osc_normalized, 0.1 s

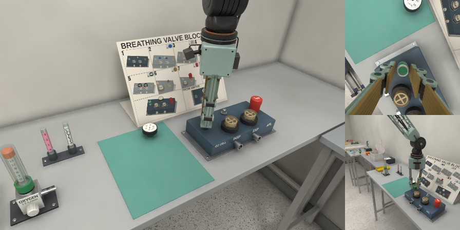R 816 -257 97, 0 0 -100, 81 -58 0, 38. Base. Camera 367 147 512, 70 -43 -57, -50 -86 4

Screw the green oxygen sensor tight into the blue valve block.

[0.000, 0.000, 0.000, 0.000, 0.001, 0.243, 0.57, 0.000, 0.000, 0.000]
